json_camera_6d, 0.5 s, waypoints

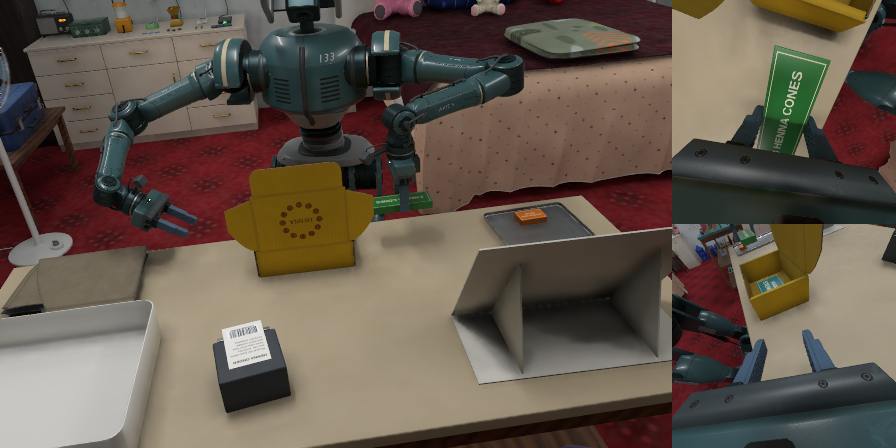R -367 5 1419, 91 41 9, -15 52 -84, 50. L 159 -56 1402, 8 86 50, -11 -49 86, 55. Base. Camera 1593, -8 -86 -51
{"right": {"position": [-0.367, 0.005, 1.419], "rotation": [0.391, -0.752, -0.531, -0.147, 0.519, -0.842], "gripper": 0.050}, "left": {"position": [0.159, -0.056, 1.402], "rotation": [-0.990, 0.129, -0.055, -0.112, -0.493, 0.863], "gripper": 0.055}, "base": [0.000, 0.000, 0.000]}

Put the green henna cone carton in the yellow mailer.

{"right": {"position": [-0.367, 0.005, 1.419], "rotation": [0.390, -0.752, -0.532, -0.147, 0.519, -0.842], "gripper": 0.050}, "left": {"position": [-0.031, -0.032, 1.394], "rotation": [-0.992, 0.117, -0.053, -0.105, -0.495, 0.863], "gripper": 0.052}, "base": [0.000, 0.000, 0.000]}
